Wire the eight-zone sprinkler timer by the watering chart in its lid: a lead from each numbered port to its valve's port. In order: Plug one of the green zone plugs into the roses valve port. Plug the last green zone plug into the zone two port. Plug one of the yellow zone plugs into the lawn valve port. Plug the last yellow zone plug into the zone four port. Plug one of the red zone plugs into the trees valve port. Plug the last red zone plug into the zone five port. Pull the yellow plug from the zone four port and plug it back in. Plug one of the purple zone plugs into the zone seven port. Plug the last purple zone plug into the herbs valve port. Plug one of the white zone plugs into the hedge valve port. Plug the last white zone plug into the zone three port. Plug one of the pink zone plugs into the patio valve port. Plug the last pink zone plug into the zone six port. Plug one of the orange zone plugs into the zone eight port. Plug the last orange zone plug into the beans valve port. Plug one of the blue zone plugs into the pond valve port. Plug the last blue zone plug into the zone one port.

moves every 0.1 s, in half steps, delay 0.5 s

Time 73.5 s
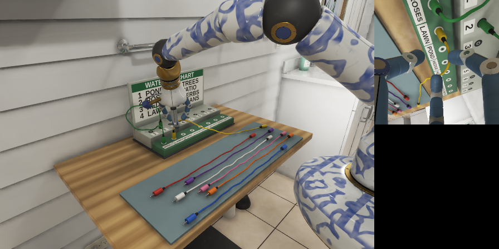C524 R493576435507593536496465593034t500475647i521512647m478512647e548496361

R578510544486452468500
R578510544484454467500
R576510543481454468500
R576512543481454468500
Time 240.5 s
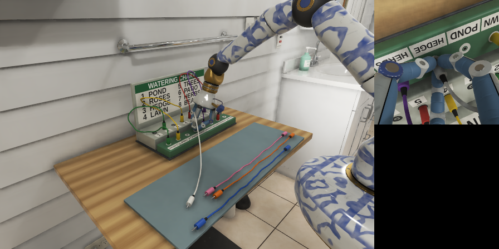C524 R511596459469595493405469500007t500492643i511504645m489510645e582494418

hold
hold
hold
hold
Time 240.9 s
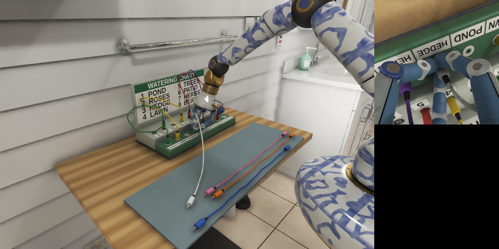C524 R511597459469595494405469500005t500494642i510498643m490512645e582494418

R498506493
R498494493t500513492i475493484m525479480
R498492493t500507496i482497490m518483487
Rt500493501i497506499m502492496
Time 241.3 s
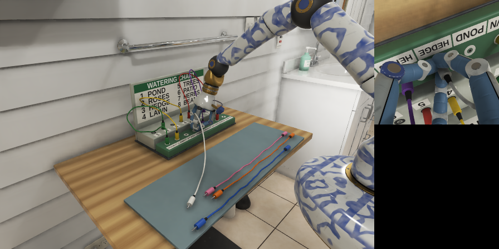C524 R511597460469595494405469500004t500495642i509497642m492513645e582494418

Rt500484504i509513503m490499501
R500496494t500484503i510514503m488500501
Rt500487503i510512503m489501501
Rt500489503i505507502m493501501
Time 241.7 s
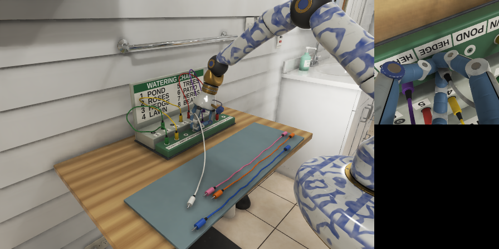C524 R510597460469595493405469500005t500495642i510496643m492513645e582494418

Rt500490504i501503501m498500501
Rt500490504m501500500
Rt500489504
Rt500489504
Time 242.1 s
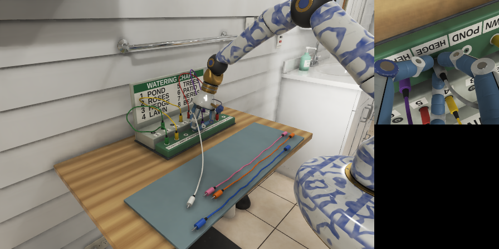C524 R510596459469595493405469500018t500485644i516505645m485511646e582493418

Rt500488504
Rt500487505
R503502499t500484504i502501500m498501500
R503484499t500483504
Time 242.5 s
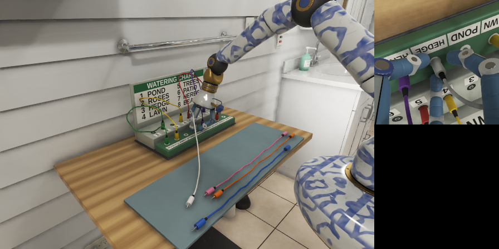C524 R510595459469595493405469500028t500481645i520512647m479512647e582493418

R503464499t500484504
R508444496t500491502
R517434493t500506499
R536434481498502499500t500510498
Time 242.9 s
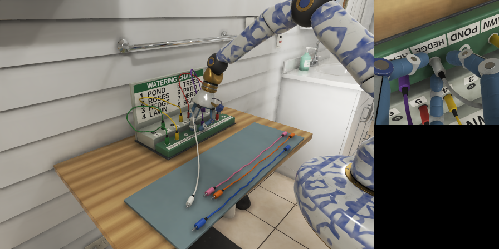C524 R510595459469595493405469500029t500480645i520512647m480512647e582493417

R550438464496504499500t500510498i497498500m503499500
R545452443489518496500t500510498i495497500m504497500
R529472427479532495500t500508499m504497500
R508492422471542492500t500507499i496498500m505497500
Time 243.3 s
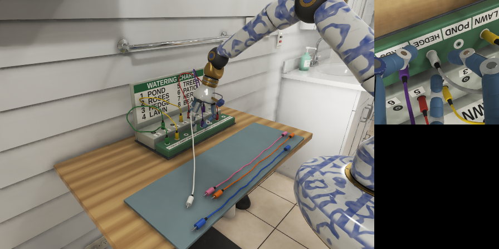C524 R511586458469595493405469500042t500463649i522512647m478513647e585488414

R493504422468546489500t500502499i497499499m503499499
R485510421467548486500t500506498i492495497m508496497
R484512423468548487500t500501500i497498499m502499499
R484510423469548485500t500506498i493496497m507496497
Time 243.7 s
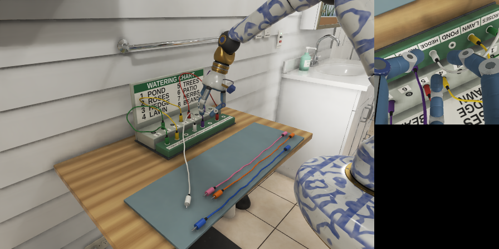C524 R519576451469595492405470506032t500474647i520511647m480512647e591479407

R484510423469548485500t500499501i503502501m498501501
R483510425470546483500i504502502m497501502
R483512425469546481500
R483512425469546479500m498501501
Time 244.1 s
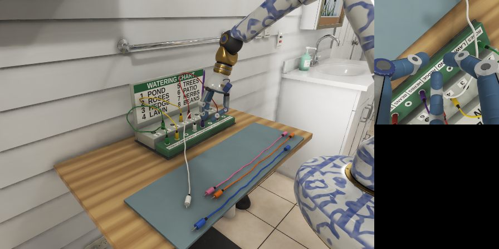C524 R519576435471594482411481542020t500481646i515509646m485509646e590476401

R484512423471546480500
R486510423472546478500
R486510423472546478500
R483510425470544475500
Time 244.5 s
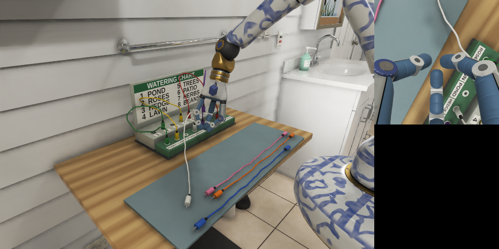C524 R515578418473592471430502572016t500483646i513508645m486508645e587475397

R483510425471544473500
R484514429472542471500
R486522436474542472500
R490538454474542472500
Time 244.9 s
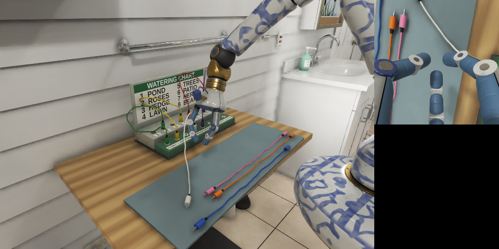C524 R512580402475589461460528587019t500482646i515509647m485509646e583475394

R496548475476538473500
R499536491483524482500
hold
R501502498
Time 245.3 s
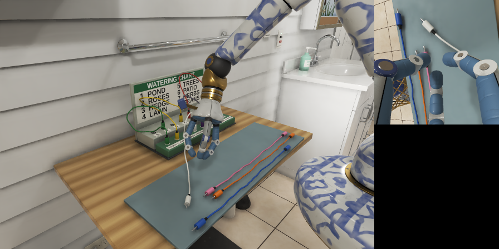C524 R509583386478584450496550586019t500482646i515509647m484509646e578476391

hold
R499502497500498500500
R487512481500490500500
R476528460500480500500
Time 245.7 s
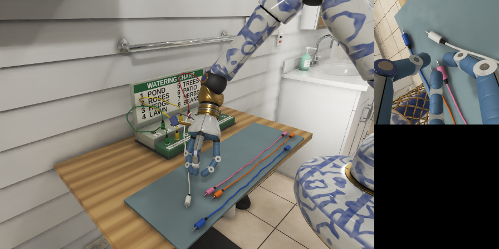C524 R507591379479579442526561574019t500482646i515509647m484509646e572482394

R469536449500474500500
R470536452500474500500
R479534468499482502500
R489530482499490502500
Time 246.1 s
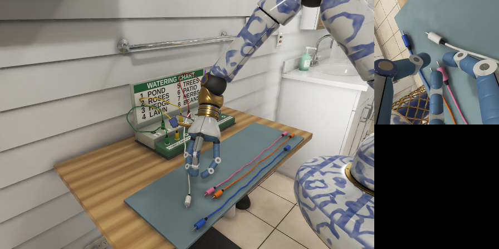C524 R507591379479579442527562574019t500482646i515509647m484509646e572482394

R498520495
R501510498
R500504500
Ri500501500
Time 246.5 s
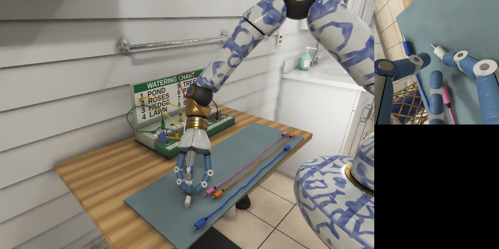C524 R502598370489579439515562577019t500482646i516509647m484509646e563489393

R500502500
hold
Ri500502500m500502500
Rm500502501
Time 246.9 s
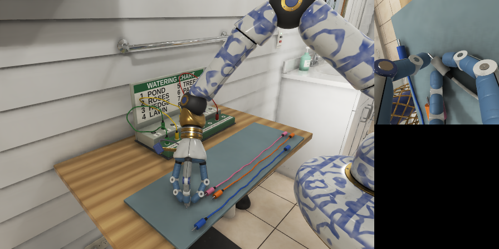C524 R500602367491579439511562578019t500482646i515508647m485508646e559493394

R500498500i501503501
R502488501503506499500
R504476501505514498500m500502501
R508474503508524494500
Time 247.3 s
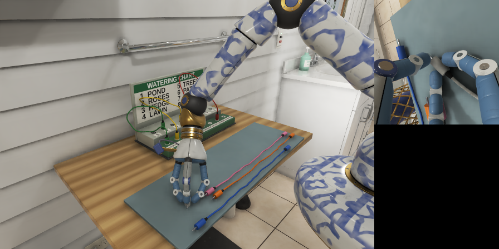C524 R500602367491579439511562578019t500482646i515508646m484508646e559493394

R510480501511532493500i500499500m500499500
R509486503511536493500
R511488504510538495500m500499499
R511490504510538497500
R512492502507540498500
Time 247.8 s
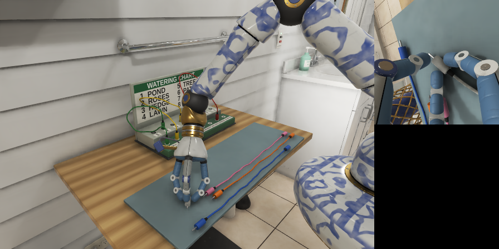C524 R501600368489580441515560578021t500482646i516510647m484510647e561490392

R512492502507540498500
R511492504504540499500
R509490503504538501500
R509490503504540501500
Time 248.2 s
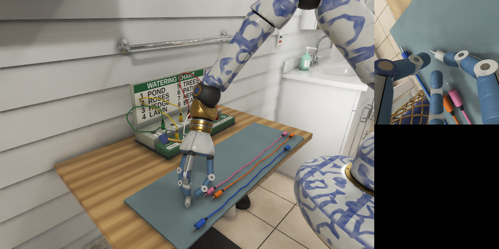C524 R502597369479584450537554576020t500482646i516509647m484509647e567482387

R510490501501540503500
R510492501501538504500
R511492504500538506500e527486503
R512492502497538508500e522486491
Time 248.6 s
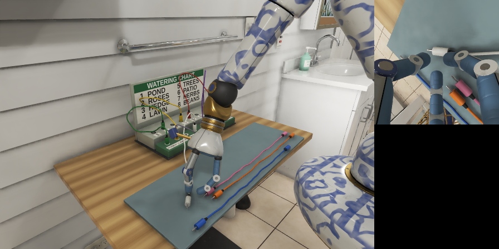C524 R504595369467586462557551564020t500482646i516509647m484509646e573476383

R512494502496540507500e514486465
R510494501495540509500e506486445
R510492501496538511500
R509490505496536511500
